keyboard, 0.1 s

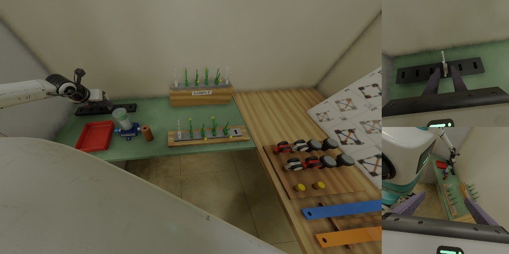R 258 113 26, -66 57 49, 30 -39 87, 128. L -463 471 532, -5 83 56, 100 0 10, 34. Base. Head 24 51. Camera 530, 0 78 62, 100 0 0

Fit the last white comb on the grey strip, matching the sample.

L> f6 w4
